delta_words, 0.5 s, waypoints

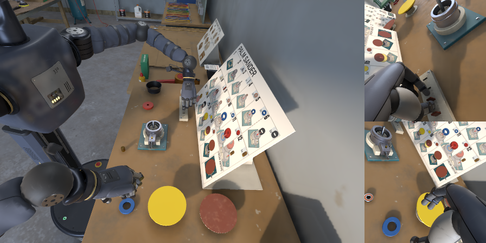R -138 504 224, 0 100 0, 79 0 62, 60, tips 15 9 124, 24 84 126, 6 84 125, -10 40 66, -22 39 59. L 48 619 738, 0 100 0, -1 0 100, 3, tips 15 -34 125, 16 -60 126, 6 -43 74, -10 -40 66, -21 -39 59. Base. Camera 656, 4 70 71, 100 -6 0

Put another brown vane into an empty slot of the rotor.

R right 0 tipaway 0t500500500i500500500m500500500r500500499l500500499 L left 1 down 2 tipright 1 close 3t500495500i501505500m500500500r500499499l500500500 B500500500
